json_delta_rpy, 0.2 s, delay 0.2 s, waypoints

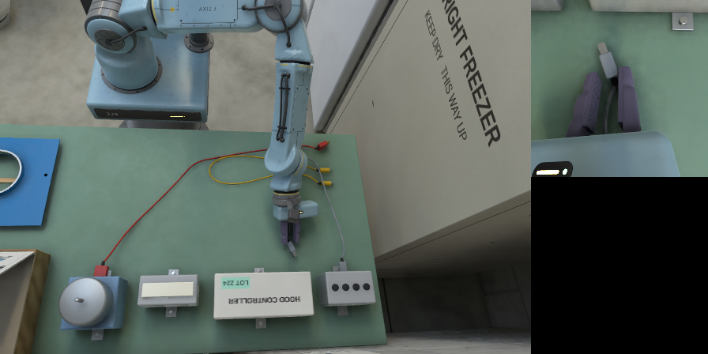R 551 420 820, 84 6 -54, 16 -98 15, 20. Camera 743 259 1653, -39 12 -91, 3 99 12

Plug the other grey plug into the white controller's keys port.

{"arm": {"position": {"x": 2.5, "y": 1.0, "z": 3.9}, "rotation": {"roll": 0.1, "pitch": 0.0, "yaw": -0.1}}}
